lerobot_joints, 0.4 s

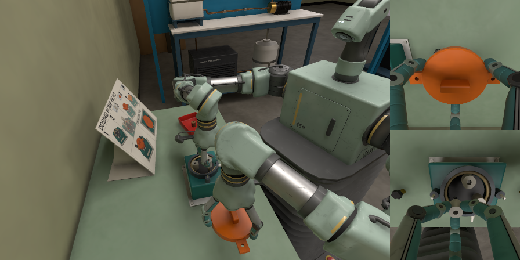R joints 86 35 -70 119 -135 136 -9, 418 -140 138, 0 0 -100, -74 -67 0, 18, tips 0 -16 146, 16 9 146, -15 9 146. L joints 96 24 -79 98 -128 129 132, 485 86 171, 0 1 -100, -21 98 1, 106, tips 0 61 147, 53 -30 147, -53 -30 147. Torso joints 297. Base. Camera 679 316 669, -35 -72 -60, -88 48 -7
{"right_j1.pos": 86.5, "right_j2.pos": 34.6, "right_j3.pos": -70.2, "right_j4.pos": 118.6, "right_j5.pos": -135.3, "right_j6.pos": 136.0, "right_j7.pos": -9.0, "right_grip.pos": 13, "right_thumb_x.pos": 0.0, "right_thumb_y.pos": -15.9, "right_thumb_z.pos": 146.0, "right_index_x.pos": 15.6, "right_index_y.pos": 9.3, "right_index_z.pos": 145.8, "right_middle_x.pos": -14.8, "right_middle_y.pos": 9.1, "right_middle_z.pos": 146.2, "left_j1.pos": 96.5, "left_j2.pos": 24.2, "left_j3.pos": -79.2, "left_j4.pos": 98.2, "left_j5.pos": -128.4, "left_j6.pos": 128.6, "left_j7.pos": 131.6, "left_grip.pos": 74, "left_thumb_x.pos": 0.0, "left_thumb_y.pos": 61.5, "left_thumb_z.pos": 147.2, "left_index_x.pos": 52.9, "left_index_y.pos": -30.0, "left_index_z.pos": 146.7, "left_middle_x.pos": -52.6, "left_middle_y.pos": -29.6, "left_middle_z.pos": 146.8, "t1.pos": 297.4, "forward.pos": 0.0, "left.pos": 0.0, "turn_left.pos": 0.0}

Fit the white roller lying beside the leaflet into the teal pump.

{"right_j1.pos": 85.6, "right_j2.pos": 34.5, "right_j3.pos": -70.5, "right_j4.pos": 118.6, "right_j5.pos": -135.8, "right_j6.pos": 135.2, "right_j7.pos": -8.7, "right_grip.pos": 2, "right_thumb_x.pos": 0.0, "right_thumb_y.pos": -6.2, "right_thumb_z.pos": 141.3, "right_index_x.pos": 1.9, "right_index_y.pos": 2.3, "right_index_z.pos": 139.8, "right_middle_x.pos": -1.1, "right_middle_y.pos": 1.9, "right_middle_z.pos": 139.1, "left_j1.pos": 96.5, "left_j2.pos": 24.2, "left_j3.pos": -79.2, "left_j4.pos": 98.2, "left_j5.pos": -128.4, "left_j6.pos": 128.7, "left_j7.pos": 131.6, "left_grip.pos": 64, "left_thumb_x.pos": 0.0, "left_thumb_y.pos": 56.3, "left_thumb_z.pos": 147.4, "left_index_x.pos": 35.1, "left_index_y.pos": -24.8, "left_index_z.pos": 146.7, "left_middle_x.pos": -35.6, "left_middle_y.pos": -24.5, "left_middle_z.pos": 146.8, "t1.pos": 297.5, "forward.pos": 0.0, "left.pos": 0.2, "turn_left.pos": 0.0}
